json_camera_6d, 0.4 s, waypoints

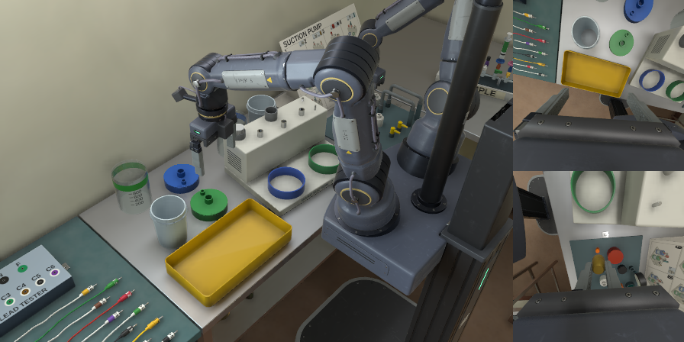R 327 -221 1660, 0 75 66, -73 -45 51, 23. L -96 -35 1248, 0 75 67, 56 -55 62, 110. Base. Camera 1121, 0 -75 -66
{"right": {"position": [0.327, -0.221, 1.660], "rotation": [-0.683, 0.484, -0.547, -0.730, -0.451, 0.513], "gripper": 0.023}, "left": {"position": [-0.096, -0.035, 1.248], "rotation": [-0.828, -0.372, 0.421, 0.561, -0.554, 0.615], "gripper": 0.110}, "base": [0.000, 0.000, 0.000]}

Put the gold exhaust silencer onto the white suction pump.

{"right": {"position": [0.189, -0.275, 1.666], "rotation": [-0.376, 0.618, -0.690, -0.926, -0.251, 0.281], "gripper": 0.018}, "left": {"position": [-0.096, -0.035, 1.249], "rotation": [-0.828, -0.371, 0.421, 0.561, -0.554, 0.615], "gripper": 0.110}, "base": [0.000, 0.000, 0.000]}
